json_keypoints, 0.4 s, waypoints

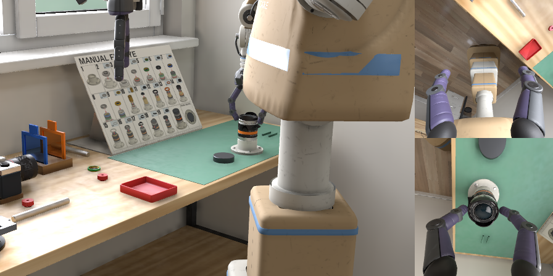R 30 -673 101, 0 0 -100, 85 -52 0, 60, tips 0 -39 146, 0 38 147. L 347 -13 351, 0 0 -100, 0 -100 0, 126, tips 0 75 146, 0 -74 147. Base. Camera 260 1179 546, -6 -96 -26, -100 5 3
{"right": {"points": [30.6, -673.2, 221.2, -4.0, -652.4, 101.3, 64.3, -694.1, 101.1], "thumb": [0.0, -39.1, 146.3], "index": [0.0, 37.5, 146.6]}, "left": {"points": [346.9, -13.3, 471.2, 346.8, -86.2, 351.2, 346.8, 59.9, 351.3], "thumb": [0.0, 74.6, 146.0], "index": [0.0, -74.0, 146.6]}, "base": [0.0, 0.0, 0.000]}

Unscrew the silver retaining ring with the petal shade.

{"right": {"points": [31.0, -673.3, 221.5, 13.4, -643.1, 101.7, 47.4, -702.9, 101.3], "thumb": [0.0, -33.0, 146.3], "index": [0.0, 32.5, 146.6]}, "left": {"points": [346.9, -13.4, 471.2, 346.7, -86.4, 351.2, 346.7, 59.7, 351.3]}}
